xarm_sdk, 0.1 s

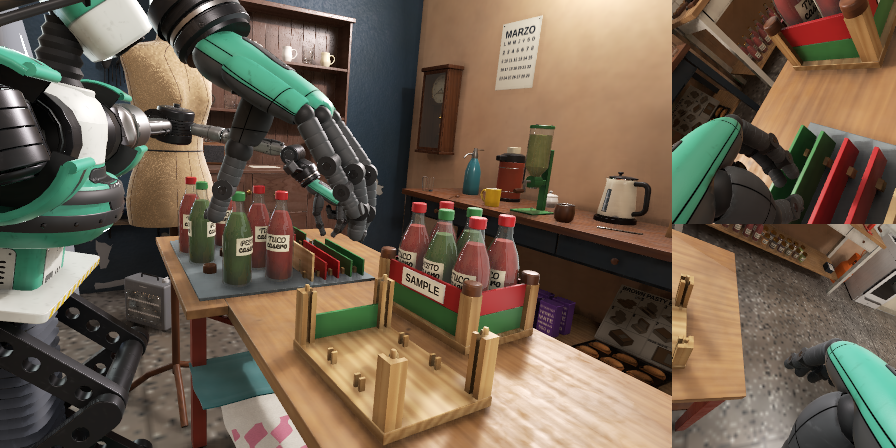R 355 -422 300, -1 1 -100, 94 -34 -1, 96, tips 15 -12 123, 21 106 124, 4 106 125, -13 107 122, -28 104 102. L 576 315 111, 2 -1 -100, -92 39 -2, 13, tips 15 -33 124, 23 -61 125, 6 -61 125, -10 -40 66, -22 -39 59. Base. Camera 305 -769 368, 25 95 -21, 97 -25 6
right.set_servo_cartesian([355.2, -422.1, 299.8, -179.4, -0.6, 69.8])
right.set_gripper_position(850)
right.move_thumb(15.0, -12.0, 123.1)
right.move_index(21.1, 105.7, 124.2)
right.move_middle(4.0, 106.2, 125.3)
right.move_ring(-12.5, 106.7, 121.6)
right.move_little(-28.2, 104.4, 102.2)
left.set_servo_cartesian([575.9, 315.2, 111.4, -179.1, 0.1, -112.9])
left.set_gripper_position(116)
left.move_thumb(15.3, -32.6, 124.3)
left.move_index(23.2, -60.7, 125.2)
left.move_middle(6.5, -60.8, 125.4)
left.move_ring(-10.0, -40.0, 65.8)
left.move_little(-21.6, -39.0, 59.5)
base.move(0.0, 0.0, 0.0)

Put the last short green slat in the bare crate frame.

right.set_servo_cartesian([355.1, -422.3, 299.9, -179.5, -0.6, 69.8])
right.move_index(21.1, 105.6, 124.3)
right.move_middle(3.9, 106.2, 125.3)
right.move_ring(-12.6, 106.7, 121.6)
left.set_servo_cartesian([571.7, 372.2, 112.2, -178.7, 0.3, -105.9])
left.set_gripper_position(118)
left.move_thumb(15.4, -32.4, 124.3)
left.move_index(23.3, -60.6, 125.2)
left.move_middle(6.5, -60.7, 125.5)
left.move_ring(-10.0, -39.9, 65.8)
left.move_little(-20.8, -39.2, 58.6)
